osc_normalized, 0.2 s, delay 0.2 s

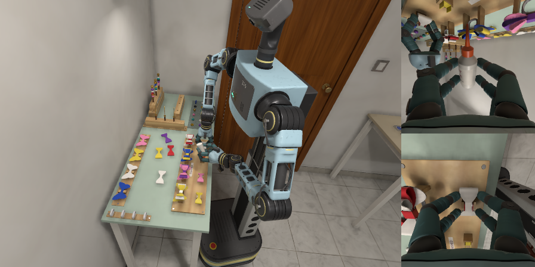R 167 -252 39, 0 -1 -100, -97 26 -1, 28, tips 18 -21 131, 19 23 131, -19 22 131, -19 -22 131. L 221 -86 156, 54 -79 -31, 83 56 0, 27, tips 19 21 131, 19 -23 131, -19 -22 131, -19 21 131. Base. Camera 446 695 963, -20 -73 -65, -98 20 7

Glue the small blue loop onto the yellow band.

[0.003, 0.001, 0.001, 0.000, 0.000, 0.000, 0.33, 0.000, -0.006, 0.000, 0.000, -0.012, 0.000, 0.000, 0.000, 0.000, 0.000, 0.000, 0.000, 0.004, 0.000, 0.002, 0.000, 0.000, 0.000, 0.78, 0.000, 0.000, 0.000, 0.000, 0.000, 0.000, 0.000, 0.000, 0.000, 0.000, 0.000, 0.000, 0.000, 0.000, 0.000]
